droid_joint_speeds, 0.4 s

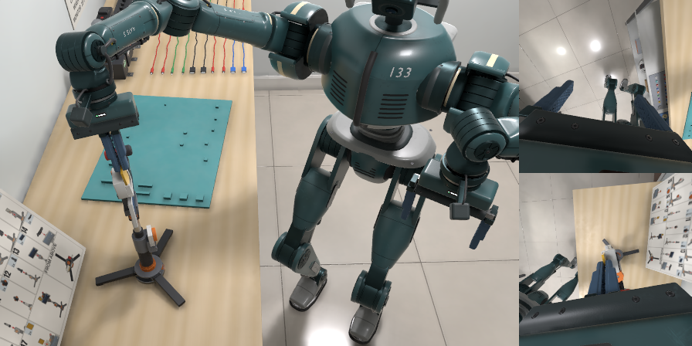R joints 121 34 -114 51 -55 91 -30, 596 -283 402, 13 25 -96, 72 -69 -9, 3. L joints 129 57 -107 112 -65 98 -127, 387 253 353, 0 0 -100, 0 -100 0, 110. Torso joints 375. Base. Camera 1003 269 1025, -59 -37 -71, -53 85 0

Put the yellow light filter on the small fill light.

[-0.01, 0.02, 0.00, 0.05, -0.01, -0.04, 0.02, 1.00, 0.00, 0.00, 0.00, 0.00, 0.00, 0.00, 0.00, 0.00, 0.000, 0.000, 0.000, 0.000]
